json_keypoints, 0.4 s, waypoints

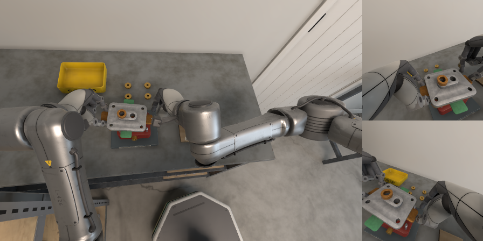R 566 132 986, 8 36 -93, 98 -21 0, 9, tips 15 32 135, 17 67 136, 7 47 80, -11 44 72. L 595 279 993, -8 -36 -93, -97 23 0, 15, tips 15 -27 134, 18 -69 135, 7 -49 68, -12 -47 60. Base. Camera 329 208 1506, 33 -26 -91, -33 -93 15
{"right": {"points": [556.5, 89.7, 1098.1, 551.5, 135.4, 986.3, 579.6, 129.3, 986.3], "thumb": [15.4, 31.8, 135.2], "index": [16.6, 66.9, 135.7], "middle": [7.2, 46.7, 80.2], "ring": [-10.7, 43.7, 71.6]}, "left": {"points": [604.8, 321.5, 1104.8, 577.9, 282.7, 993.1, 612.1, 274.7, 993.2], "thumb": [14.8, -27.3, 133.9], "index": [18.4, -68.7, 135.2], "middle": [7.0, -48.7, 67.7], "ring": [-11.6, -47.0, 60.0]}, "base": [0.0, 0.0, 0.000]}

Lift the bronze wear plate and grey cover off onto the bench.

{"right": {"points": [539.8, 83.3, 1091.6, 533.9, 136.1, 981.6, 578.2, 124.2, 983.1], "thumb": [13.3, 19.6, 134.0], "index": [15.8, 79.8, 135.7], "middle": [7.1, 46.6, 80.2], "ring": [-10.7, 43.7, 71.7]}, "left": {"points": [605.1, 321.4, 1104.5, 585.5, 280.8, 992.9, 605.0, 276.3, 992.9], "thumb": [18.8, -63.3, 120.9], "index": [22.6, -36.7, 121.3], "middle": [7.1, -47.9, 68.3]}}
